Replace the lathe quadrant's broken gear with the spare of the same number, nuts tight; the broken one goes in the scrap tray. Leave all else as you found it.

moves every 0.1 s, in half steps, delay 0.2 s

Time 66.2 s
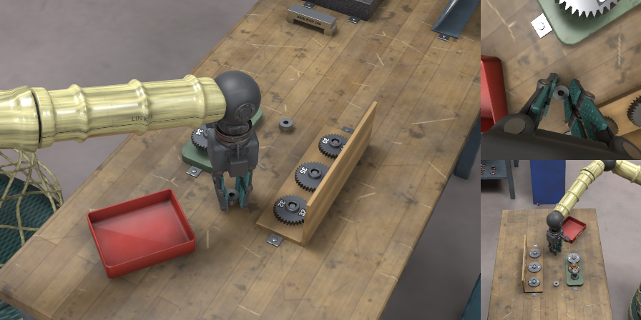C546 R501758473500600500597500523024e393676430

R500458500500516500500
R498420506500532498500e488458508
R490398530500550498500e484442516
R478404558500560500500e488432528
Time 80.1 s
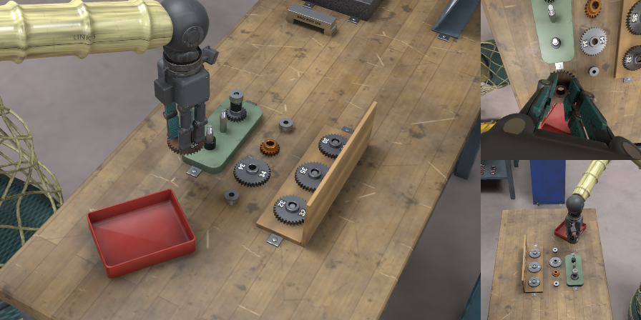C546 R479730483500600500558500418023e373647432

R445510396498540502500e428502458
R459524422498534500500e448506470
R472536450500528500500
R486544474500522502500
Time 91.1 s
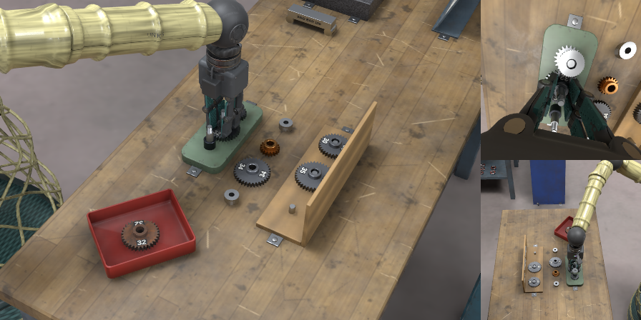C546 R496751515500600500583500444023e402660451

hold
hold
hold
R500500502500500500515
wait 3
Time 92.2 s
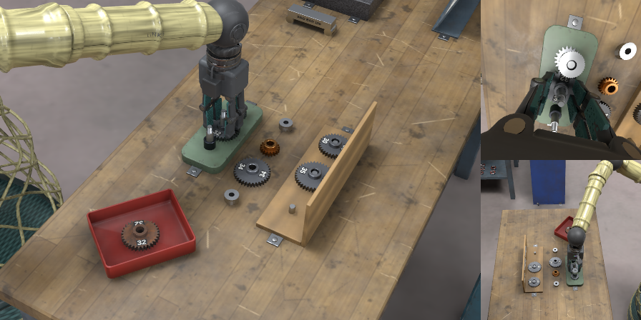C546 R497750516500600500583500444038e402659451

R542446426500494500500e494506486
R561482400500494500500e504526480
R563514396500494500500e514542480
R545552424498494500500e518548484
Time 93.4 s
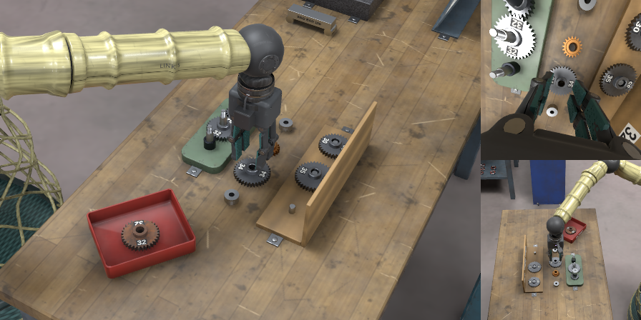C546 R511747491500600500587500451038e402666446

R500538500500498500500
R500544500
R500532500
R500516502e500512494
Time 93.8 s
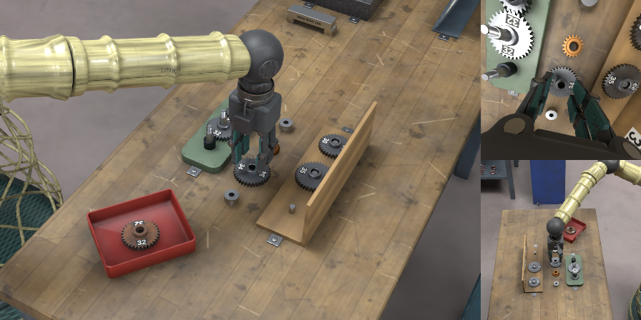C546 R511751491500600500587500451038e403668446

R500506502500500500462
hold
hold
hold
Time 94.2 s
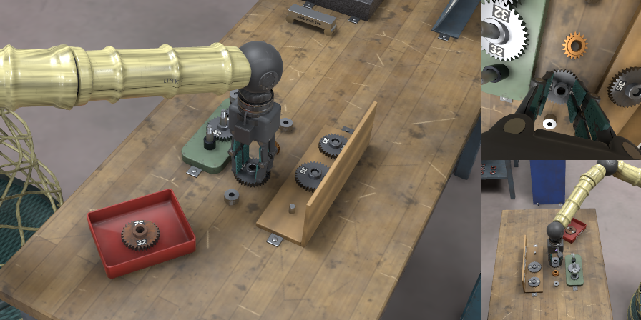C546 R511756491500600500588500452035e404670446

hold
hold
R500466500
R498432502
R492400506500502498500e478456504
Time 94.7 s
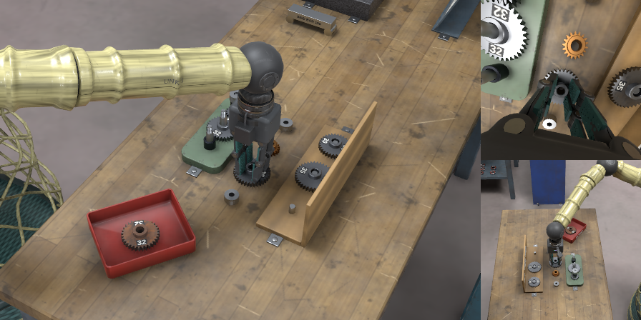C546 R511756491500600500588500452023e404671446

R482392514e474452502
R454412528500500500500e464446496
R428442546e458450488
R418474553
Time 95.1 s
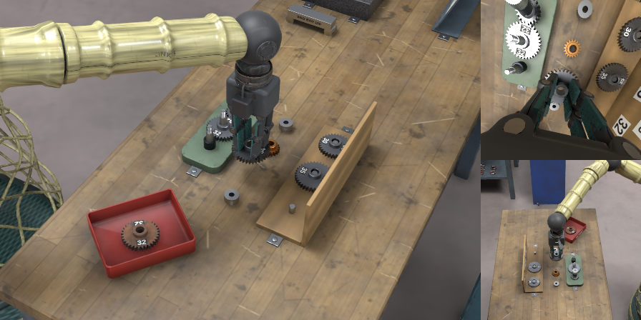C546 R509738492501600500587499451023e400662446

R424496549
R450522534
R476536516e500510490
R494528504
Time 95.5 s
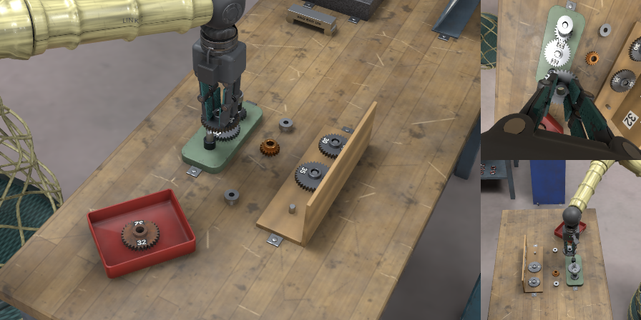C546 R493731502501600499587499452023e391652444

hold
hold
hold
R500500500
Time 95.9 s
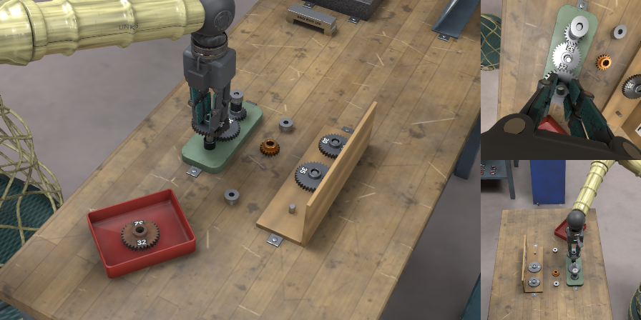C546 R490736504500600500587500451023e391654443

R500504500
R498508500
R498510500
R500510500
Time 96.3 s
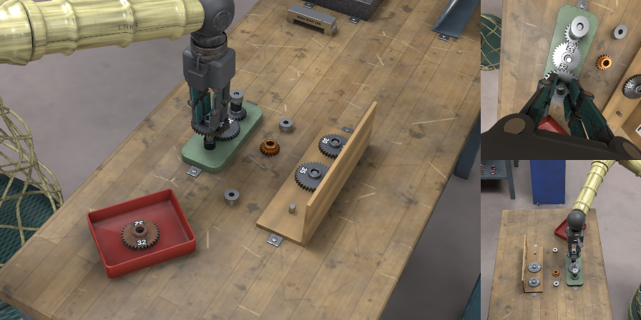C546 R490736504500600500587500451023e391654443

R500508502
R500508502
R500508502
R500508500
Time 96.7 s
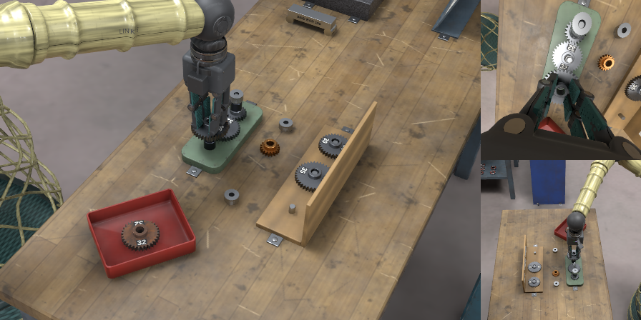C546 R490739504500600500587500451023e391654443

R498510500
R498510500
R500508500
R500510502
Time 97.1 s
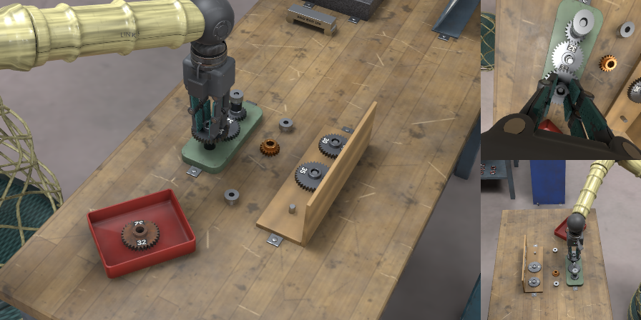C546 R490741504500600500587500451023e392655442

R500510500
R500510500
R500510500
R500510502
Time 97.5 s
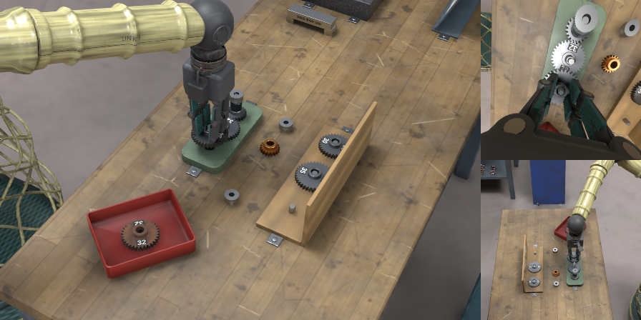C546 R490744504500600500587500451023e392656442

R500508502e504512496
R500508502e502512494
Re502506498
R500498500
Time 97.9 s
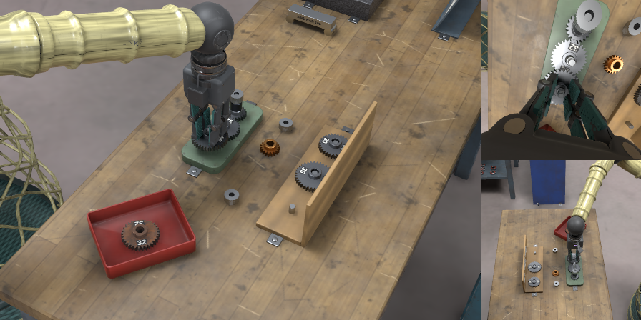C546 R490746504500600500587500451023e393657442

hold
hold
hold
hold
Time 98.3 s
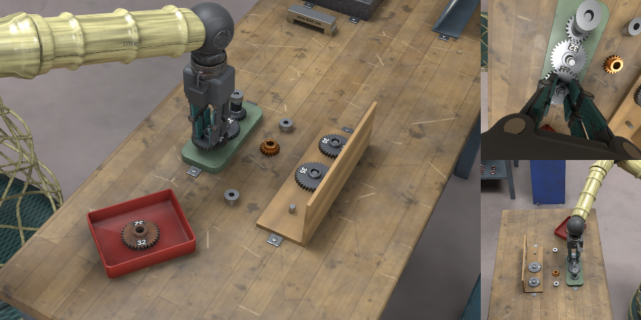C546 R490746504500600500587500451023e393657442

hold
R500500502500500500515
hold
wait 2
R502482500
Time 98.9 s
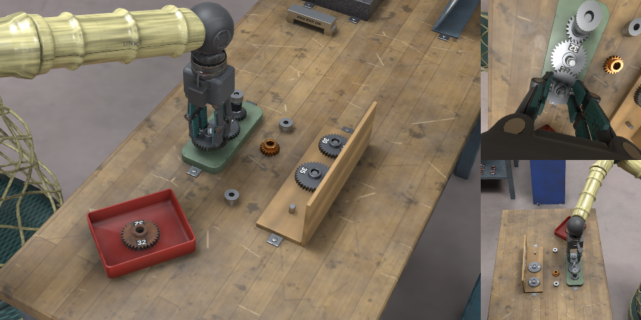C546 R490746504500600500587500451038e393657442

R506446500
R530432504
R576454511e544508544
R614488515e574536562
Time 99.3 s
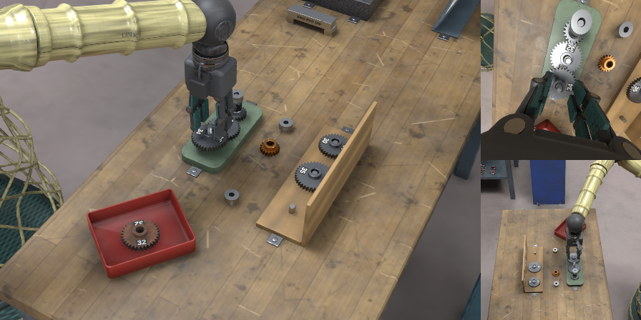C546 R492739504500600500587500451038e392655443

R626516517e584550573
R602536515e574554562
R560562508e552552536
R528568504e526540512
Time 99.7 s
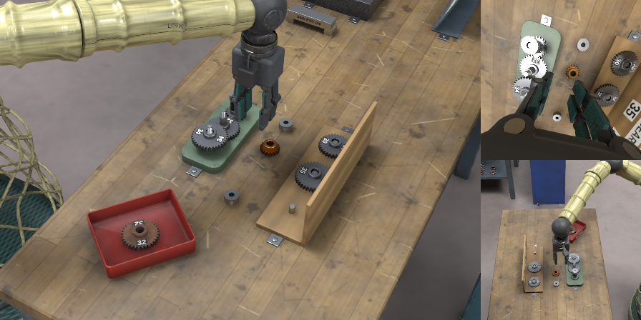C546 R514737507499600500587501451038e405660455

R510542500
hold
R498498502
hold
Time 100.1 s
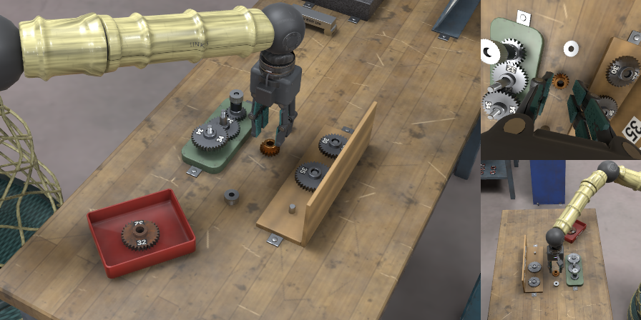C546 R520747507500600500587500451038e412669460

hold
hold
R500500500
hold
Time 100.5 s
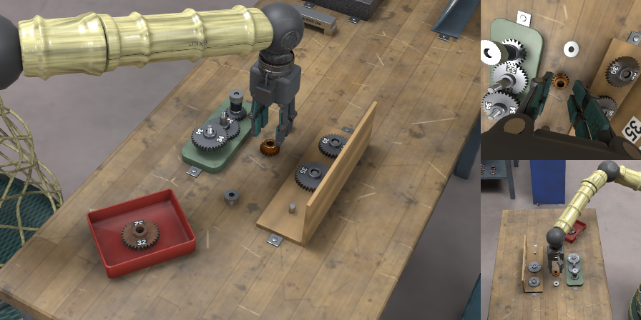C546 R520747507500600500587500451038e412669460

hold
hold
hold
R498520500
R498538500
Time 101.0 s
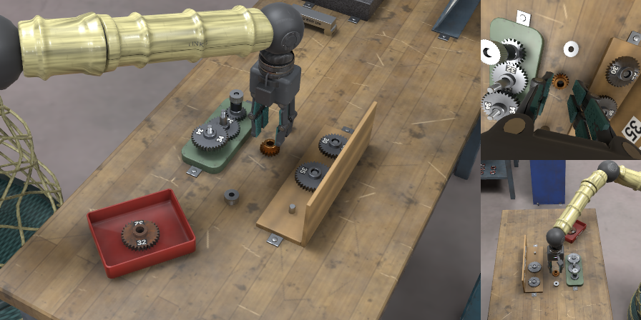C546 R520747507500600500587500451038e412669459

R498542500
R498532500
R498518500
R500506500500500500462
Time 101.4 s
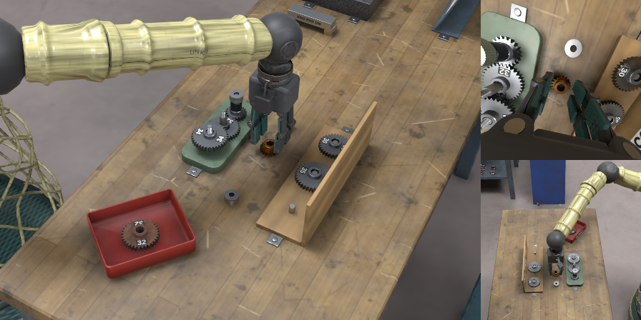C546 R520754507500600500587500451038e413671459

hold
hold
hold
hold
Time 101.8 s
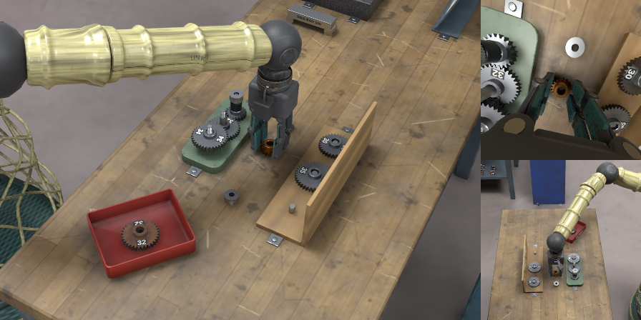C546 R520756507500600500587500451027e413672459

hold
R500468500e494490498
R498432502e488474500
R490402504e482456502
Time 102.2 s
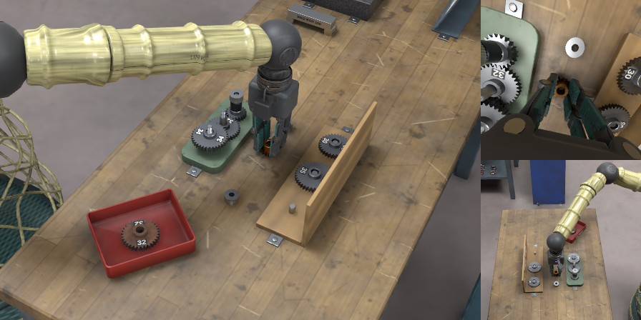C546 R520756507500600500587500451022e413672459

R478396508e474446502
R450414518e462442488
R420446527e450446474
R408474531e450454468
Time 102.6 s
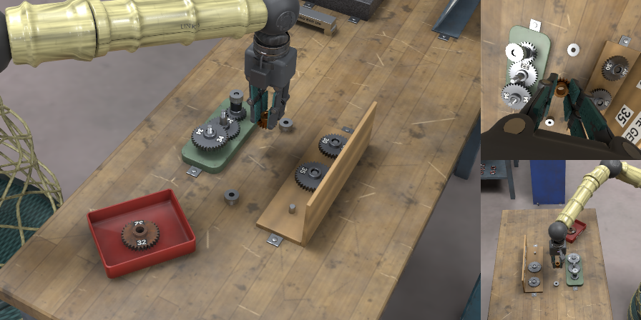C546 R516736508501600500587499451022e409663459

R414496531e458466472
R444522522e478488480
R474536510
R492528502
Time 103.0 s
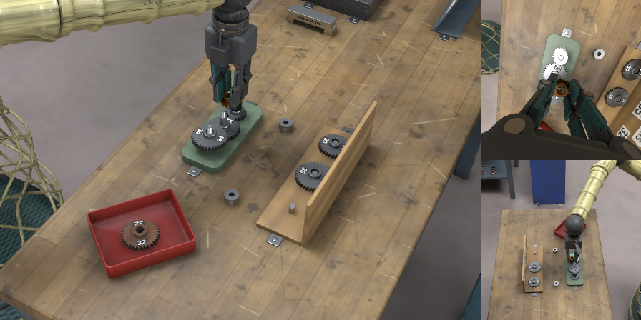C546 R498731515501600499587499452022e399653453

hold
R500500502
hold
hold
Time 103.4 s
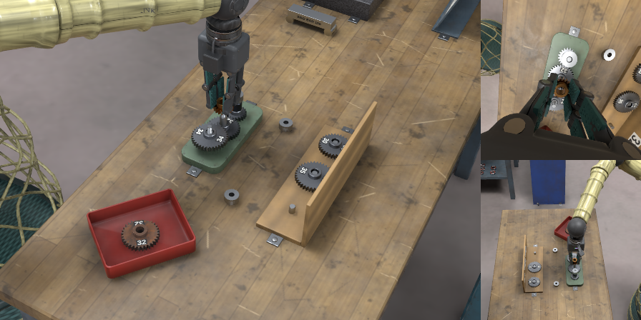C546 R496736515500600500587500451022e398654452

hold
R498500500
R500504500500504500500
R500510500
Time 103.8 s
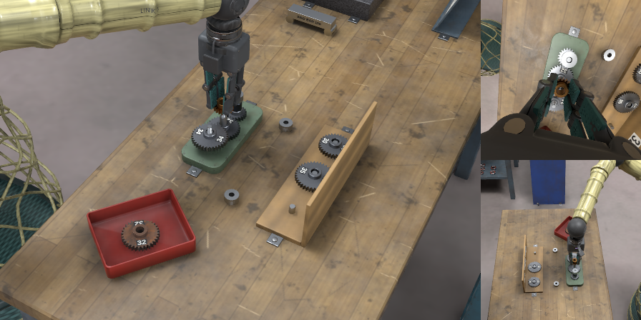C546 R496736515500600500587500451022e399654452

R500512500
R500510500
R500510502
R498512502
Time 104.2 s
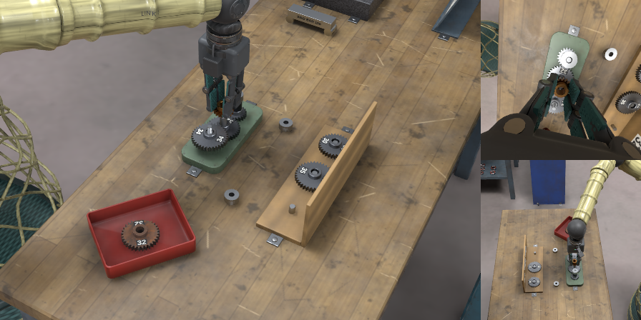C546 R497738515500600500587500450022e399654452

R498512500
R500510500
R500510500
R500510502
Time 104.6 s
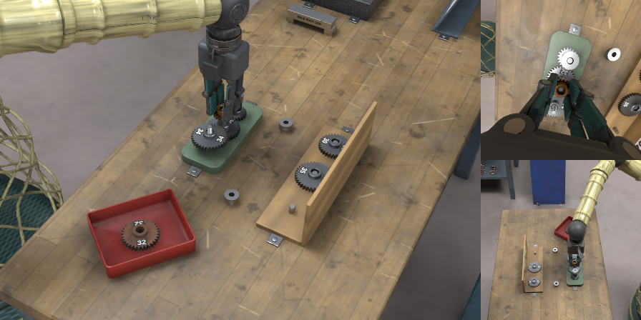C546 R496741515500600500587500450022e399655452

R500510502
R500510500
R500510500e502510494
R500510500
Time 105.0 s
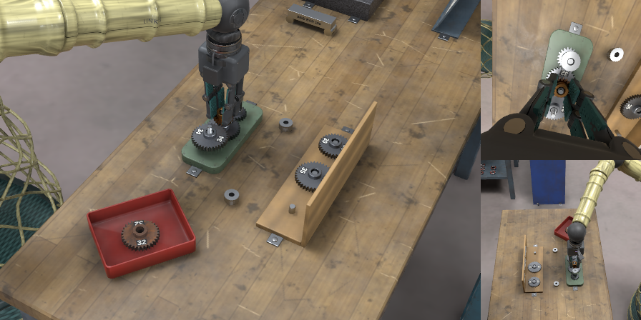C546 R496743516500600500587500450022e400656452

R500510500
R500510502
R500510502
R500508500
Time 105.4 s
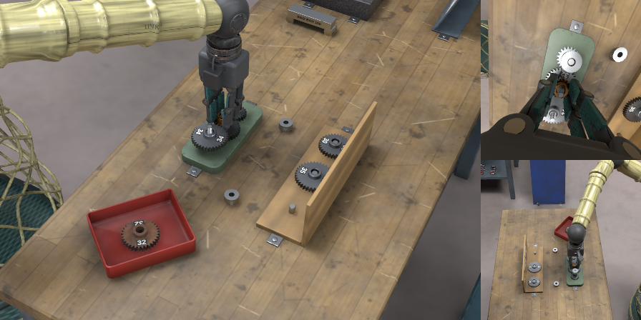C546 R497746515500600500587500450022e401658451

R500500500
hold
hold
hold
hold
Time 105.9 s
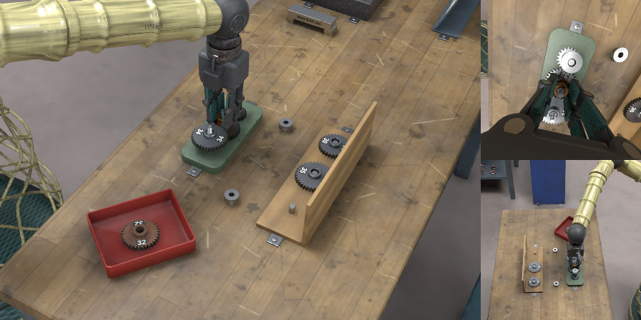C546 R497746515500600500587500450022e401657451

hold
R500500500500500500515
hold
hold
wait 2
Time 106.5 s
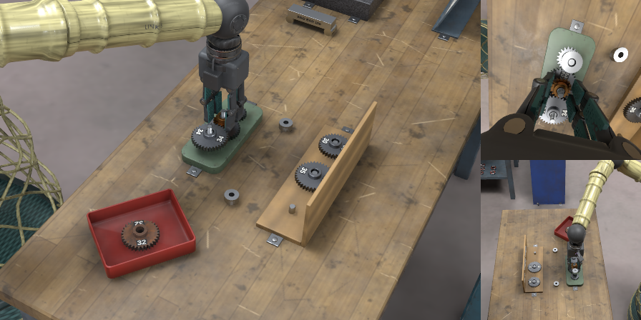C546 R497746515500600500587500450038e401658451

R500472498500488500500
R502436492500472500500
R504434456500458500500e478498472
R509466410500450500500e474524446
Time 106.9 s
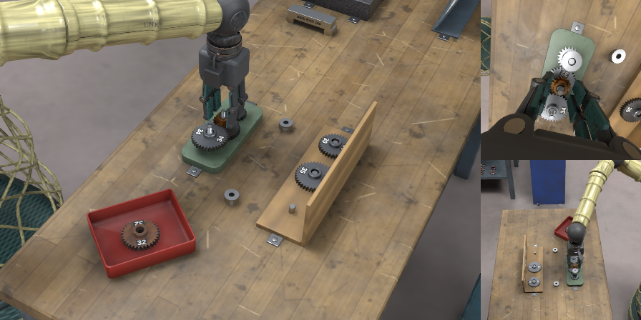C546 R497742515500600500590500455038e400657451

R515492378500448502500e472538436
R517500370500448502500e470538440
R515510380500446500500e476542446
R513524386500444500500e478546450
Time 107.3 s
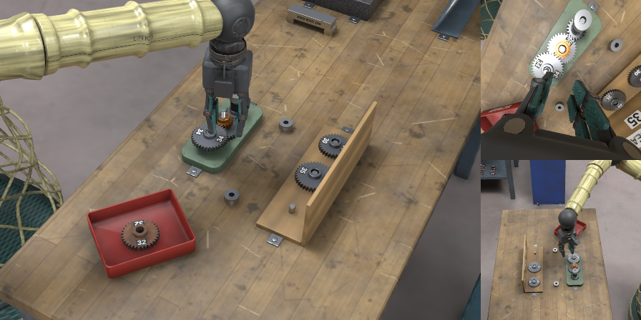C546 R499735495500600500600500490038e395660442

R509552414500446500500e490550460
R506574454498452500500e500550472
R502562490498468500500
R500528500
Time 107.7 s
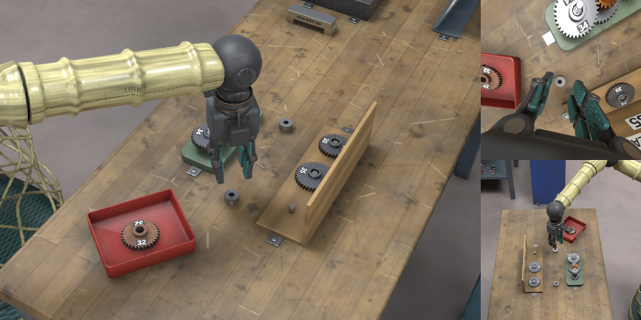C546 R501743474500600501595500530038e390670431

hold
hold
R500520502
R498538502
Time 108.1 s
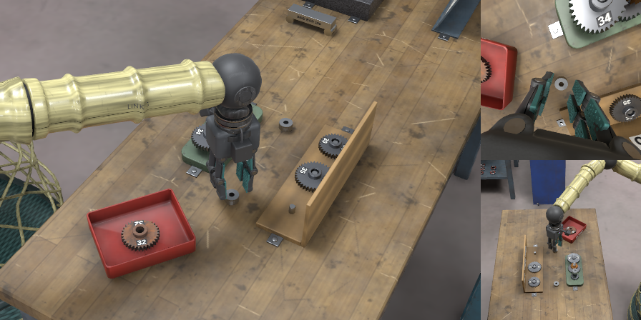C546 R501748473500600500592500539038e391674429

R498542502
R500530500
R500518502
R500506502500500498462
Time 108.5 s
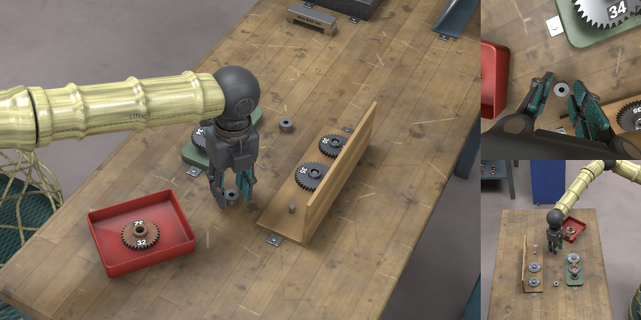C546 R501756473500600500592500539038e392676429

hold
hold
hold
hold
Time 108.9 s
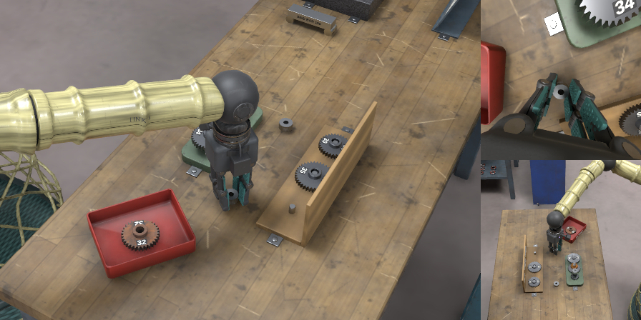C546 R501757473501600500592499539025e392677429

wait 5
R500458502500482502500e494492500
R498418504500464502500e492478504
R494390518500450500500e488466506
R488392538498440500500e492464512
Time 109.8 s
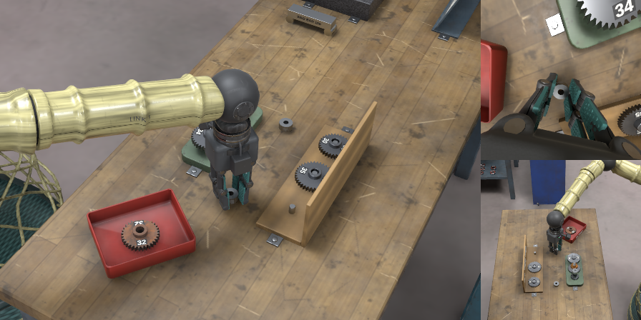C546 R501754473500600500590500543025e392677429

R476422572498436500500e500468516
R463460604500436502500e508480518
R459486616500442502500e516490520
R463500608502450502500
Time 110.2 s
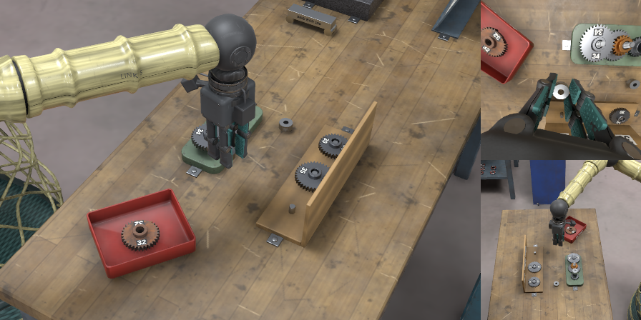C546 R498733482500600500565500576025e390669431

R476524574502460500500
R488540534502470500500
R496532510502482502500
hold
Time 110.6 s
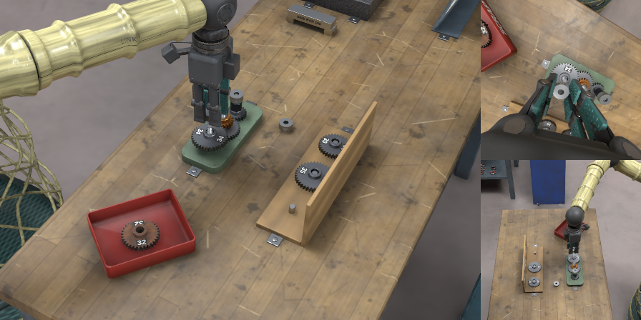C546 R491733503500600499532501595025e393668435

R500500502500500500500
hold
hold
hold
